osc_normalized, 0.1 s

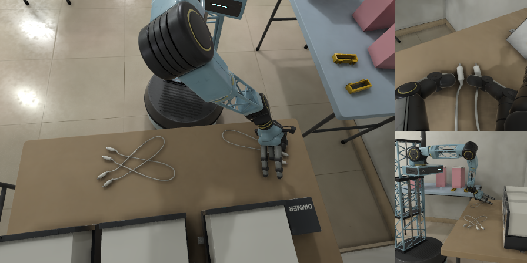R 500 554 10, 29 69 -66, 95 -28 13, 21, tips 0 -23 157, 30 125 157, 0 21 160, -30 125 157. Camera 859 190 883, -38 -2 -92, -22 97 7

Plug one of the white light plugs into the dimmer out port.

[0.000, 0.000, -0.006, 0.000, 0.000, 0.000, 0.77, 0.000, 0.018, 0.000, 0.000, 0.000, 0.000, 0.000, -0.016, 0.000, 0.000, 0.000, 0.000]
